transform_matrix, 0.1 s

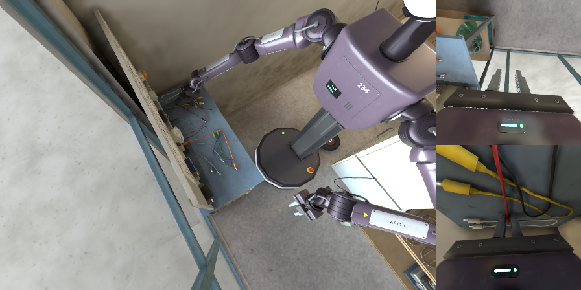R 542 -606 16, 11 -56 -82, 98 19 0, 11. L 407 270 165, 30 0 -96, 0 100 0, 30. Base. Camera 677 137 1125, -12 -29 -95, -87 50 -4
right matrix: -0.158 0.981 0.111 0.542 0.804 0.193 -0.562 -0.606 -0.573 0.001 -0.820 0.016; gripper: 0.011
left matrix: -0.955 0.000 0.296 0.407 0.000 1.000 -0.001 0.270 -0.296 -0.001 -0.955 0.165; gripper: 0.030
base: 0.000 0.000 0.000

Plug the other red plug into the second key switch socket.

right matrix: -0.159 0.981 0.109 0.541 0.805 0.193 -0.561 -0.601 -0.572 -0.001 -0.820 0.019; gripper: 0.000
left matrix: -0.955 0.000 0.295 0.407 0.000 1.000 -0.001 0.269 -0.295 -0.001 -0.955 0.165
